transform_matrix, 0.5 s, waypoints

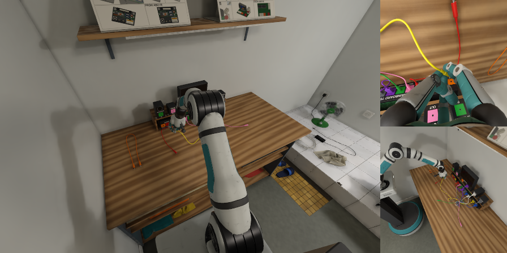R 737 -55 114, 22 16 -96, 79 55 27, 22, tips 0 28 100, 12 -5 149, 14 9 148, -8 11 147, -9 -3 147. Base. Camera 19 153 835, 67 -30 -68, -41 -91 0
matrix: -0.570 0.792 0.220 0.737 0.822 0.547 0.160 -0.055 0.007 0.272 -0.962 0.114; gripper: 0.022; thumb: 0.000 0.028 0.100; index: 0.012 -0.005 0.149; middle: 0.014 0.009 0.148; ring: -0.008 0.011 0.147; little: -0.009 -0.003 0.147
base: 0.000 0.000 0.000

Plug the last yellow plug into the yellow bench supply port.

matrix: -0.040 0.937 0.347 0.838 0.999 0.038 0.013 -0.108 -0.001 0.347 -0.938 0.126; gripper: 0.007; index: 0.005 0.000 0.145; middle: 0.006 0.006 0.145; ring: 0.000 0.007 0.142; little: -0.003 -0.001 0.144
